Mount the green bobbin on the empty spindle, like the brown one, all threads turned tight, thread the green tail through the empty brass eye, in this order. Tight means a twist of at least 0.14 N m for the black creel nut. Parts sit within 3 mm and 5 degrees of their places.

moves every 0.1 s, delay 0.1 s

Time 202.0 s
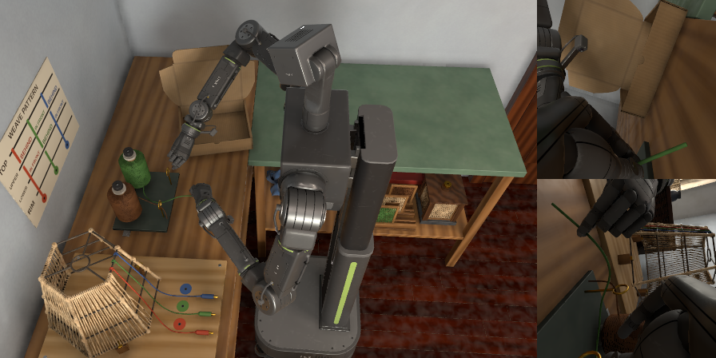C552 R418805506441580490500488401008t513525605i513553605m505537563r492534555l482533550e487729575 L439818479454583532499536407000t512465606i514457605m506463557r492465550l482466545e503798385

R498499504 L487490502503485483500
L487495508503483484500e497504527
L487501513502482485500e495503527
L486507517502481486500e493501527
L484511519503481486500e492500528
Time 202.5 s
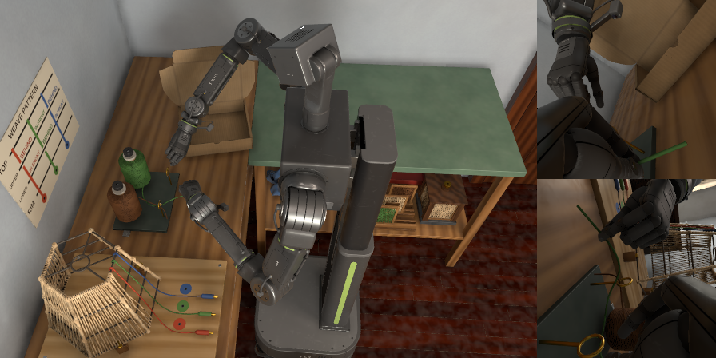C552 R417805509442581492502491400008t513525605i513553605m505537563r492534555l482533550e487728574 L433815480471592528532536412000t512465606i514457605m506463557r492465550l482466545e501800396

L482515520503481487500e490499529
L478516520503482487500e483496526
L473515518504483486500e474492522
L467510515505485486500e464487516
L461505511505486485500e457482512
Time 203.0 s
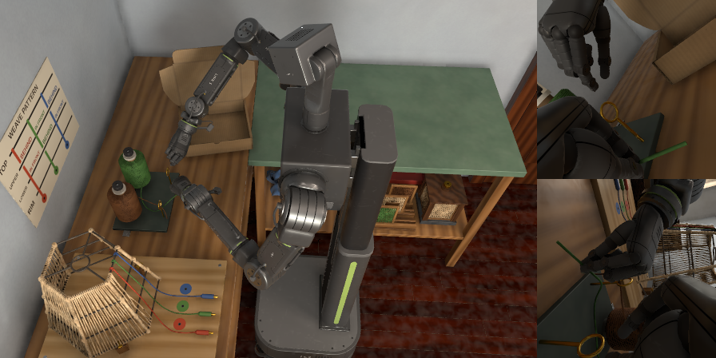C552 R417805509442581492502491400008t513525605i513553605m505537563r492534555l482533550e486728574 L424822489484595526560530426000t512465606i514457605m506463557r492465550l482466545e493797406

L458501508505488486500e456479512
L458499506504490487500e461479515
L461498505504492490500e467480518
L464498505503495493500
L470496504
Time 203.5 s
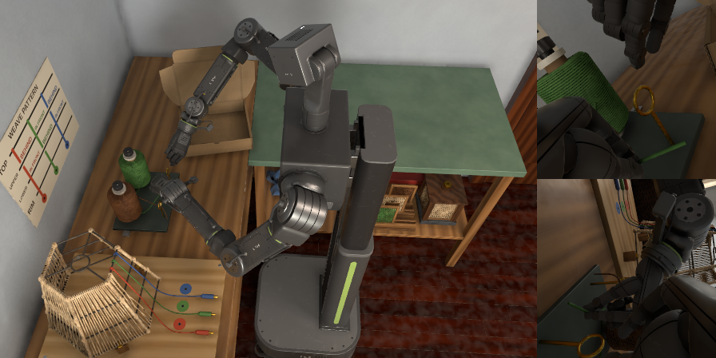C552 R417805508442581492502491400008t513525605i513553605m505537563r492534555l482533550e487728574 L408823492498595530576522438000t512465606i514457605m506463557r492465550l482466545e478789412

L475494504501498499500e476480509
L482491504e479483505
R501499498 L489488505
L494487505
L498486505500500500500e491492502
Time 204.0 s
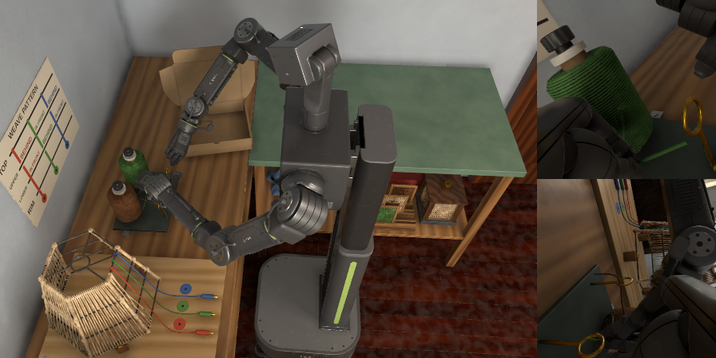C552 R417805508442581492502491400008t513525605i513553605m505537563r492534555l482533550e486728574 L399820495499595531577521440000t512465606i514457605m506463557r492465550l482466545e470783415

L500487504e491492500
L501489503e492493498
L502493502e494494498
hold
hold
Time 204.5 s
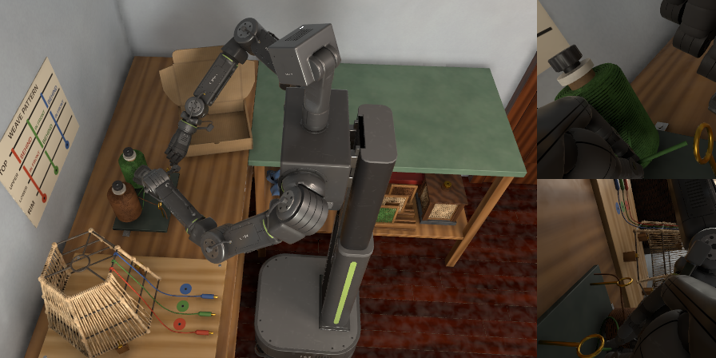C552 R417805508442581492502491400008t513525605i513553605m505537563r492534555l482533550e486727574 L398816497499595531577520440000t512465606i514457605m506463557r492465550l482466545e468781414

L501499499
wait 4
R501499498
hold
hold
L502498499499499501500
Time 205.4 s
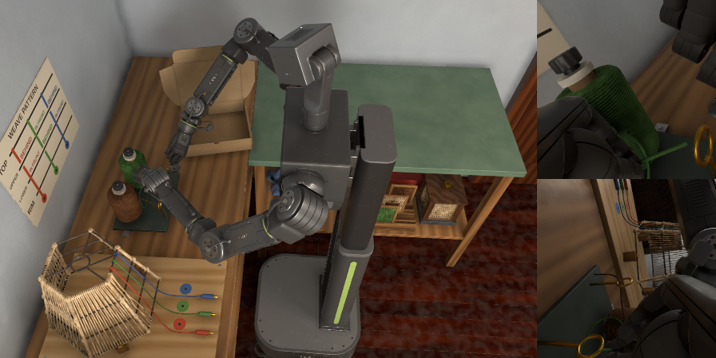C552 R417805508442581492502491400008t513525605i513553605m505537563r492534555l482533550e486727574 L398816497499595531577520440000t512465606i514457605m506463557r492465550l482466545e467781414

L504497500497499503500
L506497501495498505500
L508497501494498506500
L510497502495500505500
L510497503496502503500
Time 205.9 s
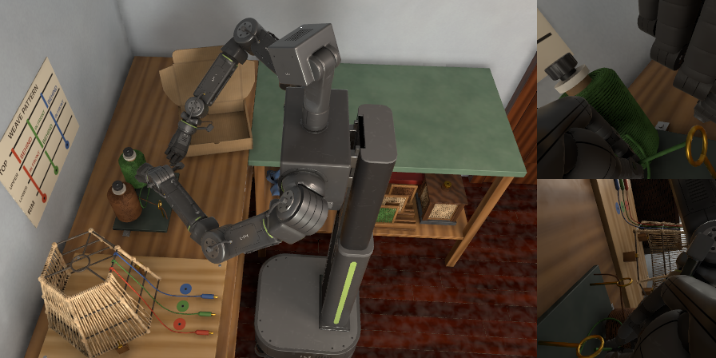C552 R417805508442581492502491400008t513525605i513553605m505537563r492534555l482533550e486727574 L400815497493596525577521440000t512465606i514457605m506463557r492465550l482466545e469782414

L510498504498505502500
L510499506500507501500
L510499506500510500500
L510499507500512500500
L509499507500513500500
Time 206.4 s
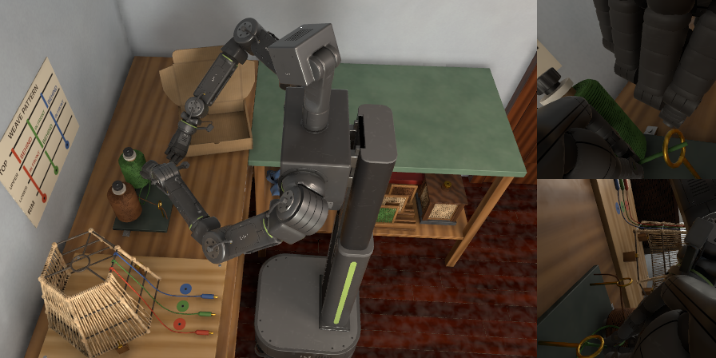C552 R417805508442581492502491400008t513525605i513553605m505537563r492534555l482533550e486727574 L404815500494597524570521432000t512465606i514457605m506463557r492465550l482466545e468782414

L509499507500513500500
L507499506500511500500
L506499504501508500500
hold
hold
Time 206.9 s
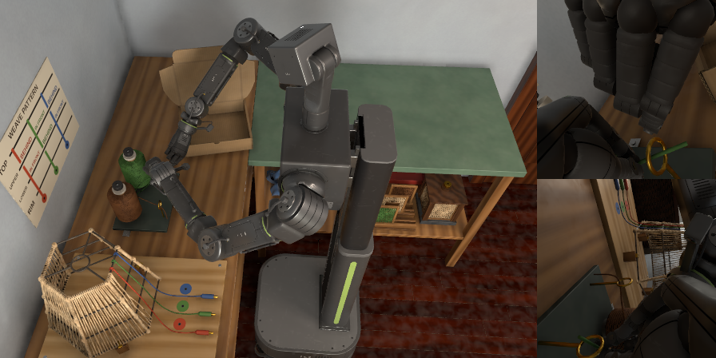C552 R417805508442581492502491400008t513525605i513553605m505537563r492534555l482533550e486727574 L407815503497597525560522423000t512465606i514457605m506463557r492465550l482466545e466780414

hold
L501499499
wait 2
R502502498
R502505497500500501500
R503511496
R503515496
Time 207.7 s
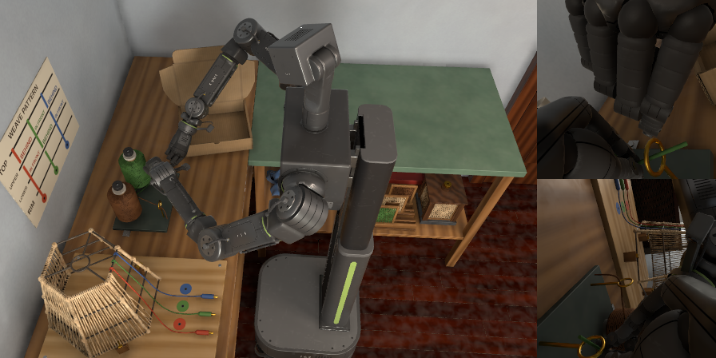C552 R417806508442581492502491400008t513525605i513553605m505537563r492534555l482533550e486729574 L407815503497597525559522423000t512465605i514457605m506463557r492465550l482466545e466780414

R502517496
R500515497
R498513497
R498511498t500503500i500497500
R497508498t500506500i501495500
